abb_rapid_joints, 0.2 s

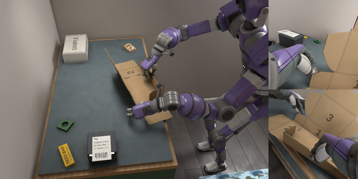R joints 85 25 -54 98 45 -84 37, 562 -34 929, -11 3 -99, 94 33 -9, 0, tips 16 38 124, 21 49 125, 3 49 123, -12 48 120. L joints 61 13 0 84 27 -62 46, 695 199 933, 38 -64 -67, -86 -51 0, 16, tips 15 -31 124, 21 -62 125, 4 -63 125, -12 -63 122. Torso joints 417. Base. Camera 772 963 1796, -9 -72 -69, -99 12 0
T_ROB_R: MoveAbsJ [84.7,25.2,-54.3,97.8,44.8,-84.5,37.3], vmax, fine, tool0;
T_ROB_R: g_MoveTo 0.0;
T_ROB_R: Set_thumb [15.9,37.8,124.2];
T_ROB_R: Set_index [20.6,49.2,125.1];
T_ROB_R: Set_middle [2.9,48.8,122.8];
T_ROB_R: Set_ring [-12.3,48.2,120.0];
T_ROB_L: MoveAbsJ [60.8,13.4,0.0,84.2,27.3,-62.0,46.1], vmax, fine, tool0;
T_ROB_L: g_MoveTo 16.1;
T_ROB_L: Set_thumb [15.0,-31.3,124.4];
T_ROB_L: Set_index [20.8,-62.2,125.3];
T_ROB_L: Set_middle [4.1,-62.5,125.1];
T_ROB_L: Set_ring [-12.2,-62.5,121.7];
Set_torso [417.1];
Set_base [0.0,0.0,0.0];

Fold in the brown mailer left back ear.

T_ROB_R: MoveAbsJ [83.4,25.4,-55.0,96.6,44.3,-83.3,36.8], vmax, fine, tool0;
T_ROB_R: Set_thumb [21.9,78.7,101.0];
T_ROB_R: Set_index [18.6,25.9,112.4];
T_ROB_R: Set_middle [4.9,40.6,119.2];
T_ROB_R: Set_ring [-11.6,46.2,119.0];
T_ROB_L: MoveAbsJ [56.0,12.0,-1.1,92.7,25.8,-64.9,48.2], vmax, fine, tool0;
T_ROB_L: g_MoveTo 16.5;
T_ROB_L: Set_thumb [15.5,-31.0,124.4];
T_ROB_L: Set_index [20.5,-62.0,125.8];
T_ROB_L: Set_middle [4.1,-62.6,125.2];
Set_torso [416.3];
Set_base [0.0,0.1,0.0];
